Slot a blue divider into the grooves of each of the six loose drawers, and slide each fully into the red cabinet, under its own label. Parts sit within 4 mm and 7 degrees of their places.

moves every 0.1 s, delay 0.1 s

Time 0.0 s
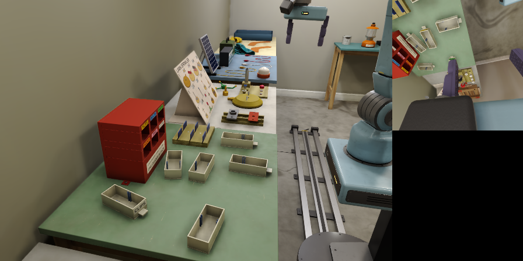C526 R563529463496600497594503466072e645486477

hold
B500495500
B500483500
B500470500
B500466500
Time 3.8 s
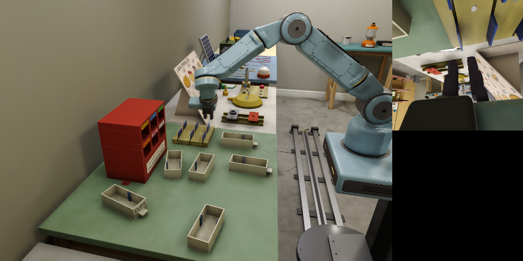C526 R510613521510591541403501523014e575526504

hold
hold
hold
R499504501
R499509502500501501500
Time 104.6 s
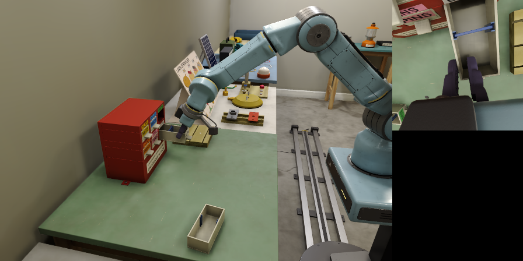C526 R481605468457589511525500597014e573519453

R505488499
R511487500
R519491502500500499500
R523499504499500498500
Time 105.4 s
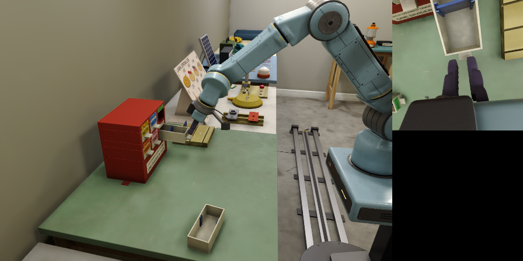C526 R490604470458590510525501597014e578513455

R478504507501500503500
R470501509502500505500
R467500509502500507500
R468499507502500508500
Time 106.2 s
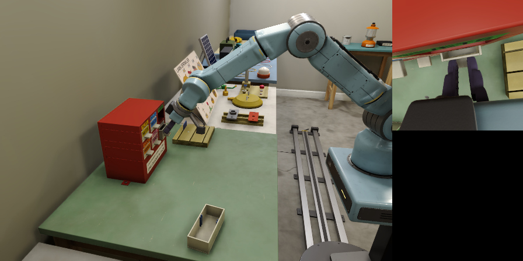C526 R468605476445582514525501597014e568525457

R494501501500500501500
hold
R499500500
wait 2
R505500499
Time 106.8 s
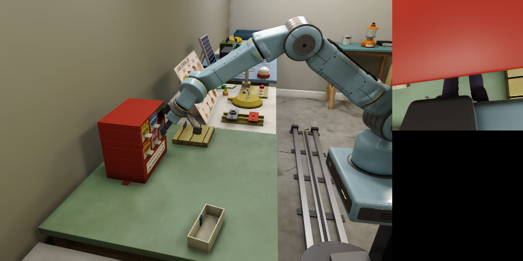C526 R467605477444582514525501597014e567526458

R511500498501499500500
R519499502504496497500
R523500509508491492500
R521503524515482486500
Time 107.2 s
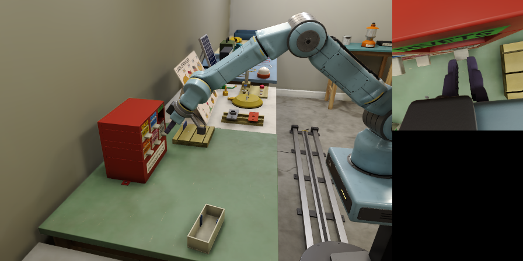C526 R473605477446583515521496598014e570521458

R516506537521473480500e496504516
R511508545522468475500
R509508547521467473500
R508507549519466472500
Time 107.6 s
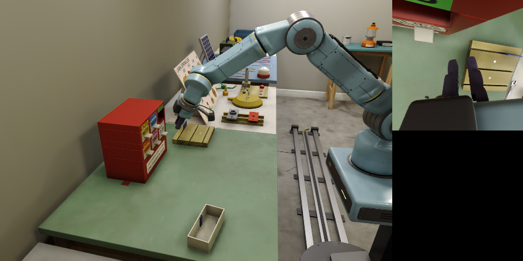C526 R480607493467592523474468591014e567526467

R507507545516466472500
R507508545513466471500e486529532
R508508545511466470500e488532539
R508508543508469472500
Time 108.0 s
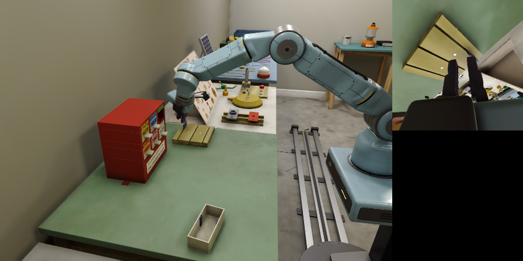C526 R483610514493594534421474556014e561538481

R506509535505475477500
R504511523503483484500
R502512513501491491500
R501509503
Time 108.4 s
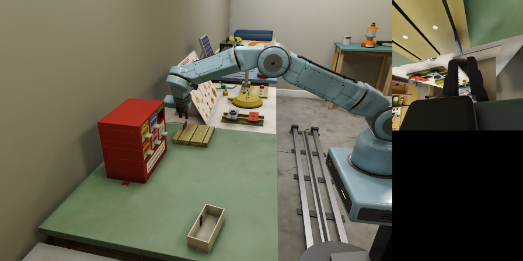C526 R486615527509591540403499526014e557549486

R500505500501499499500
hold
hold
hold
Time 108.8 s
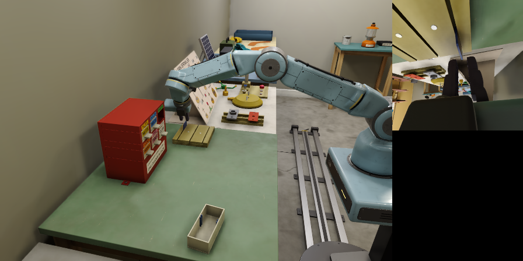C526 R486617527510591541403500524014e556550486

R499504500
R499508501
R499511501
R500511501
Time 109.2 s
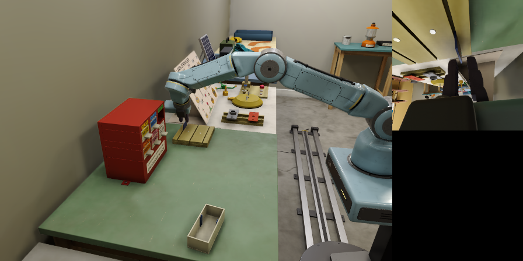C526 R485619528510591541403500524014e556552487

R499510500
R499507500499500501486
R499504500
R500502500
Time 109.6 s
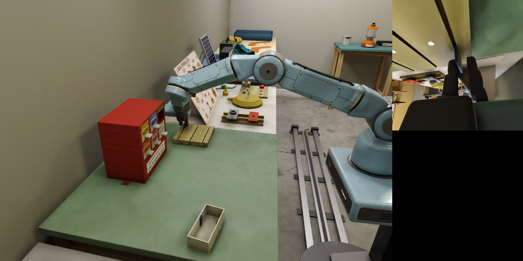C526 R485623528510591540403500524005e555553487

R500502500
hold
hold
hold
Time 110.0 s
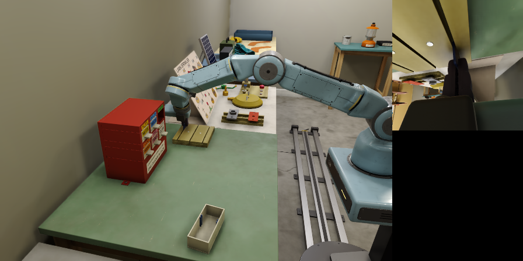C526 R485623528509591540403499524002e555553487

R501502500500500499500
hold
hold
R501499500
R501494500
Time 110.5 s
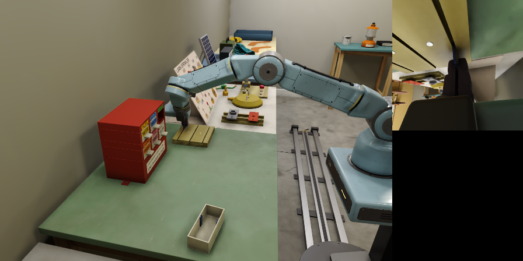C526 R485623528510591540403500524002e555554487

R501484498500499500500
R502475493500498501500
R507475480500494500500
R511482466500490500500
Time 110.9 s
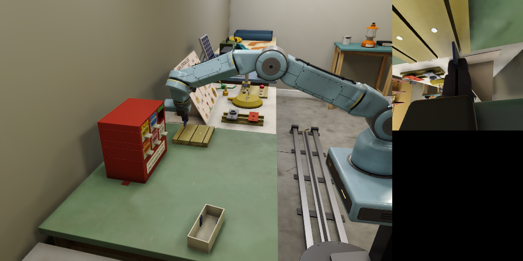C526 R486614524508591541402499520001e558545485

R516490454500486500500
R518496446500483500500
R517500441500482500500
R514501440500482500500
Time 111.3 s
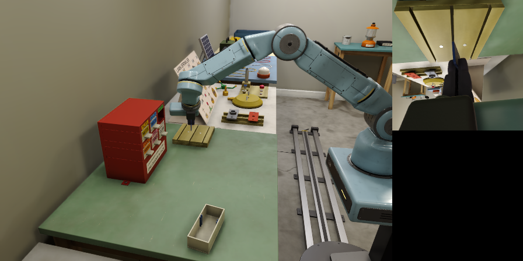C526 R493612501497591542400499496001e566528474

R510500437499481500500
R507500436499482500500
R506500435500481500500
R505500436500481500500
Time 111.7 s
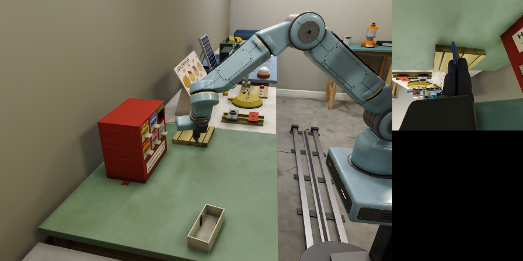C526 R496612473485591539405499467001e571521462

R505500437500482500500
R506500436500482500500
R506500437500481500500
R505500436500481500500
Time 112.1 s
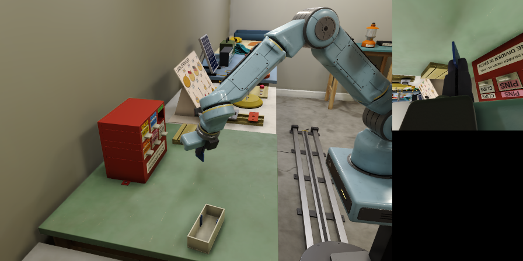C526 R499612445475591533419499442001e574518451

R505500437500482500500
R506501435500481500500
R505501437499481500500
R505500438499481500500
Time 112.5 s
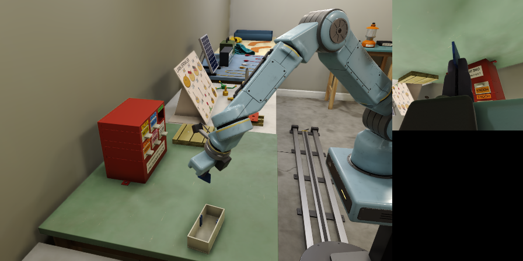C526 R501612417466591525438499421001e575520440

R505501441500483500500
R505502446500484500500
R503505461500488500500
R502506477500493501500
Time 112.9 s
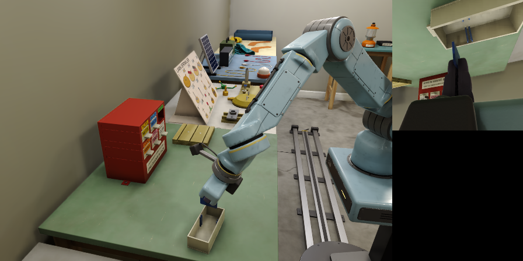C526 R503613394461591517458499409001e575524431

R501506489
R500504497
hold
hold
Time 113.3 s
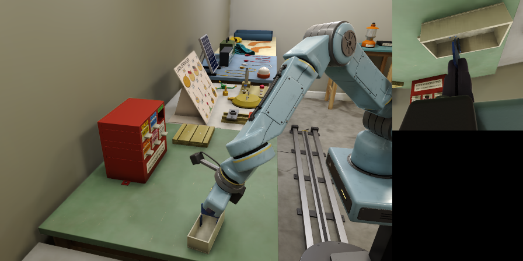C526 R503615391460590515461499408001e574525429

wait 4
R500500501
hold
hold
hold
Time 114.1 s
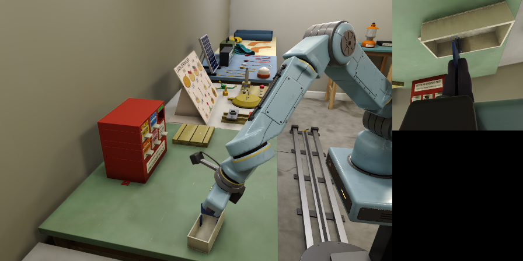C526 R503615392460591516461499408001e574525429

R500501500
R499503500
R499505500500499499500
R499507500
R500509500
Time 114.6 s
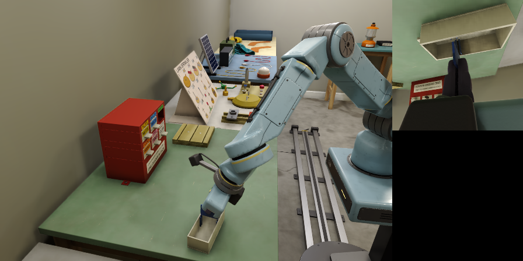C526 R502617392461591515462499408001e573526429

R500512500
R500514500e494508500
R500516500
R500514500
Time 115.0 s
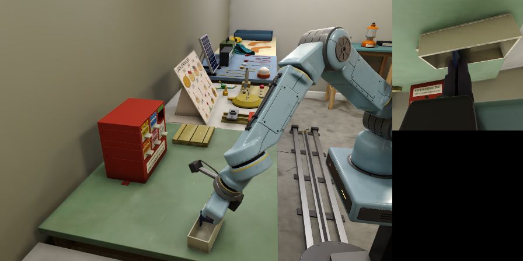C526 R502622392461591515461499408001e571529429

R500511500
R500507500
R500504500500500500510
R500502500500500500508
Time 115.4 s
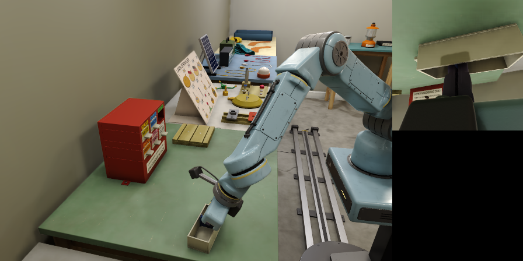C526 R502625392461591515462499408005e570531428

R500499500
hold
hold
hold
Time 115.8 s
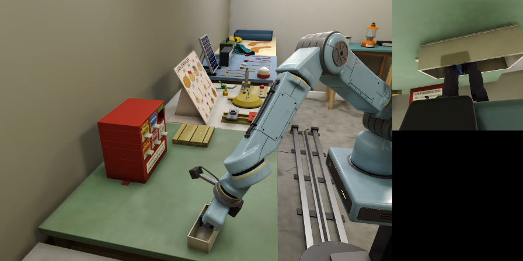C526 R503625392461591515462499408014e571531428

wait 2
R500497500
R500493501499501500500
R501486502497504500500
R503481502493508500500
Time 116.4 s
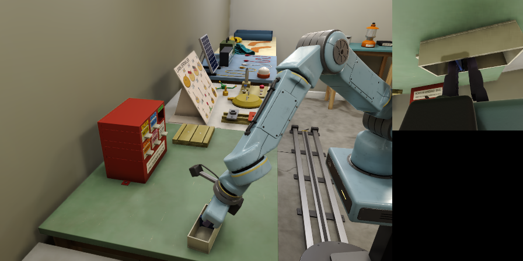C526 R503622392461591514459497409014e572529430

R506481502485518499500
R507483502477529497500
R508487502472536494500
R509490501471539492500
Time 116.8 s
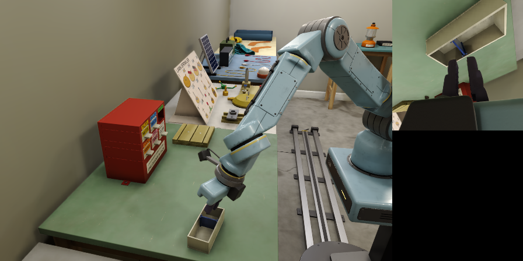C526 R506615393468595499427474436014e573522439

R510496501471541490500
R510502501472540487500
R509508501474539484500
R509511502476537483500
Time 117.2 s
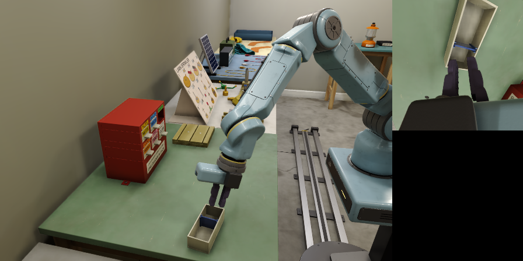C526 R510615393477594475403477502014e572521450

R508511501480531484500
R505509500486522488500
R503506500493511493500
R502504500498503497500
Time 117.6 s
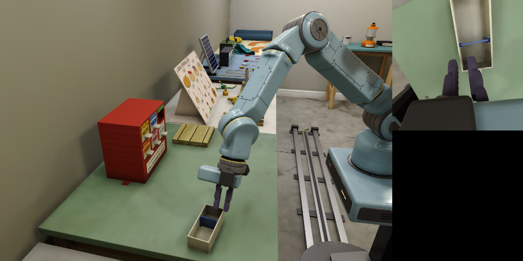C526 R512619393483591461408499539014e569523457

hold
R500500500500500500500
hold
hold
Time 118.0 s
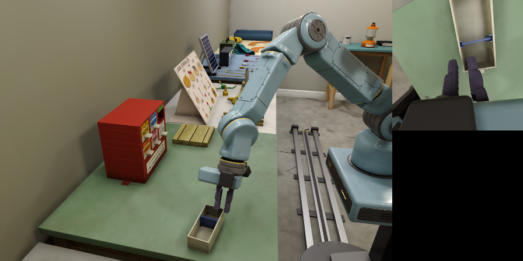C526 R513619393484591461408500539014e569524457

R499503501
R499506501500499500500
R499510501
R499512501
